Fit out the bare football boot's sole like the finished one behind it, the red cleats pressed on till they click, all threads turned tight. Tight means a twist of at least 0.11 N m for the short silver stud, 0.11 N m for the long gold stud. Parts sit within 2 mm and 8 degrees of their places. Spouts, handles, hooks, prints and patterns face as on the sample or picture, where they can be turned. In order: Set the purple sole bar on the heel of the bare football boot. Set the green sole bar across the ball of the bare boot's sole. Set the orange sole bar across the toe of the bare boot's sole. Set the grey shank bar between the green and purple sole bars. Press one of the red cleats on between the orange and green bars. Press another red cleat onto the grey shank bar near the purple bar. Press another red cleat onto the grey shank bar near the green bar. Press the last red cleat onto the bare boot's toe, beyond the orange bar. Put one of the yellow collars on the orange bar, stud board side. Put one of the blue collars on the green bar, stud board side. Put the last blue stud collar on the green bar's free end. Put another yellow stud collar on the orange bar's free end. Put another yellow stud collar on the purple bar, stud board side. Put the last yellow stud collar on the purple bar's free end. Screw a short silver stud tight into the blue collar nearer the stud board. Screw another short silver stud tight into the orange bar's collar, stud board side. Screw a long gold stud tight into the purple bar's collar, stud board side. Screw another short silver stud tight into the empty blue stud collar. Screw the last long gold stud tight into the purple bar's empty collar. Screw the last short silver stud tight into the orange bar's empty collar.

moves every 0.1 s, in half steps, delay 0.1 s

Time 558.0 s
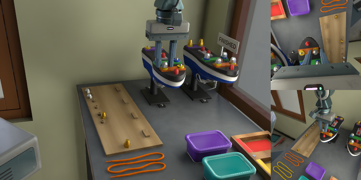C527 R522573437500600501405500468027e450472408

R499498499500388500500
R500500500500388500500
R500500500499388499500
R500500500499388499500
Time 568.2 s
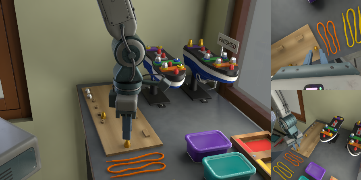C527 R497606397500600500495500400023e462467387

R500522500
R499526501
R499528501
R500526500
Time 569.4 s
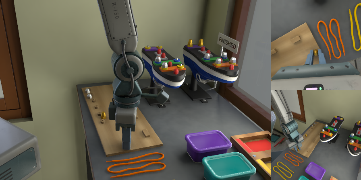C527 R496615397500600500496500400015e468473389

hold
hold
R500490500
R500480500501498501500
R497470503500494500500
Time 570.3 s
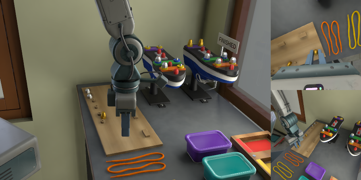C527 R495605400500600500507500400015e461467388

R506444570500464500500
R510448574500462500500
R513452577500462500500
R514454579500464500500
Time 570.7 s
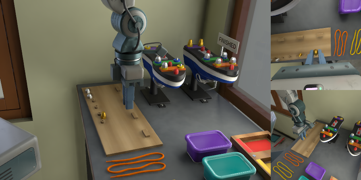C527 R497593416500600500534500406015e452463389

R515454580500464500500
R517456582500462500500
R518458580500462500500
R518460580500464500500
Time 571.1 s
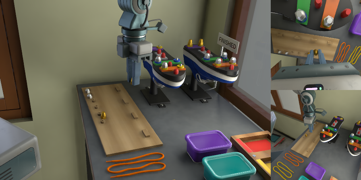C527 R500583433500600500559500419015e450463392

R518460580500464500500
R518462583500462500500
R521464583500462500500
R520464582500464500500
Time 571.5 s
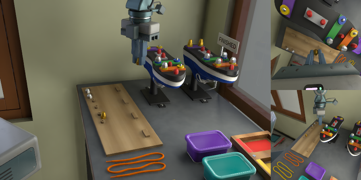C527 R504575451500600500579500438015e452466397

R520464582501464499500
R520466582501464499500
R520470582500464500500
R519476575500468500500
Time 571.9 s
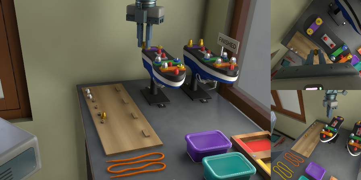C527 R508567469500600500592500462015e456473404

R516482566500472500500
R514488552500478500500
R510494542501484499500
R506502524501490499500
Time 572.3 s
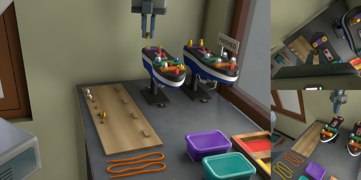C527 R511564482500600500598500480015e461482412

R502508509500494500500
R501506501
R500504500
hold
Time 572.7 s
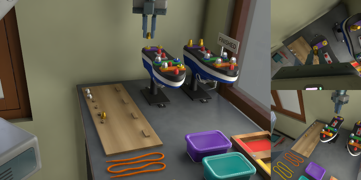C527 R511565484500600500599500484015e462485414

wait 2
R500502500
R500506500
R499510499
R499512499
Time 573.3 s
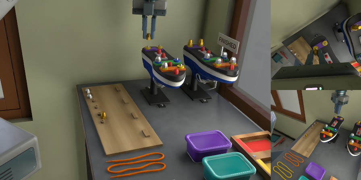C527 R511566484500600500599500484015e462486414

R499510499
R499510499
R500512500
R500512500
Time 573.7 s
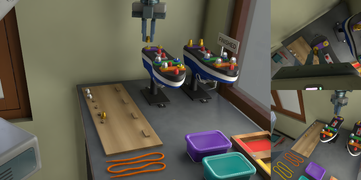C527 R511569484500600500599500484015e462486414

R500512500
R500510500
R500510500
R500512500
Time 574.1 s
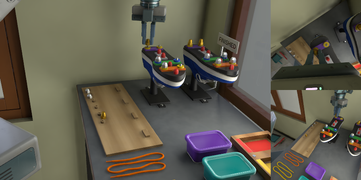C527 R511571484500600500599500484015e462487415

R500510500
R500506500
hold
hold
R499504501500534500500
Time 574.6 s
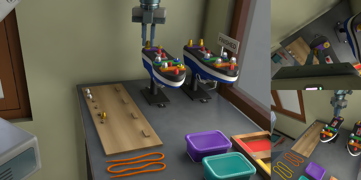C527 R511572484500600500599500484015e463487415

R499504501500568500500
R499504501500592500500
R499504501500606500500
R499504501501612501500
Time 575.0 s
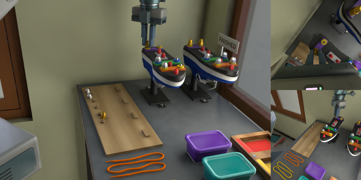C527 R511572484500600500584500445015e460487417

R499504501503614500500
R499504501501614499500
R499504501501614501500
R499504501501614501500
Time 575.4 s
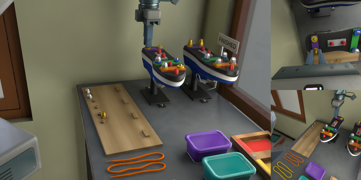C527 R511572484500600500516500401015e456487420

R499504501501612501500
R499504501501612501500
R499504501501608501500
R497504500500584500500
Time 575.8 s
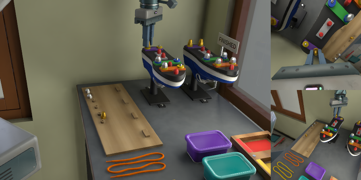C527 R511572484500600500438500422015e452489424

R497504500500556500500
R497504500501542501500
R497504500501538501500
R497504500500538500500
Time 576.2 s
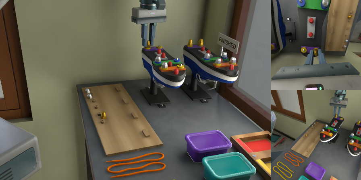C527 R511573484500600500408500460015e450489426

R497504500500540500500
R497504500501552501500
R497504500501560501500
R497504500500542500500
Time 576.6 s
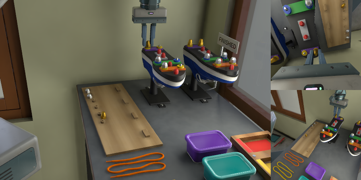C527 R511573484500600500400500491015e448490427

hold
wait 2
R500500500
hold
hold
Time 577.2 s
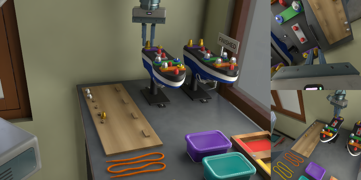C527 R511573484500600500400500509015e447491428

hold
R497502500500474500512
R497502500499444501500
R499500499499418501500
R500498500500398500500
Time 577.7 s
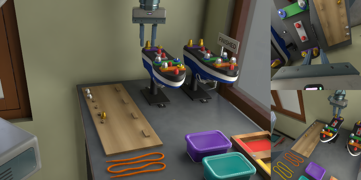C527 R511573484500600500401500489027e448490427

R501498499500390500500
R500498500499388499500
R500498500499388499500
R499498499500388500500
